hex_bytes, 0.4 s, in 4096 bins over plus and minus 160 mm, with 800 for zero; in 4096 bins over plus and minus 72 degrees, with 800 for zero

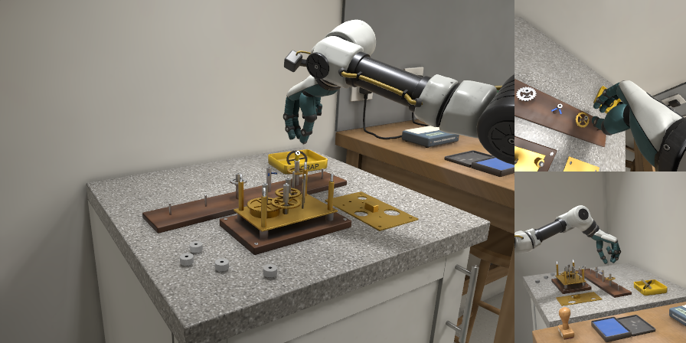R 88 234 916, -4 100 8, -46 -9 88, 14, tips 15 32 124, 24 61 125, 6 62 125, -10 40 66, -22 39 60. Base. Camera 1227, 0 32 95, 100 0 0

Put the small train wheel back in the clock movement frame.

7FC7D89B27F97F67F1DA3800800800800800800800800800800800800800800800800800800
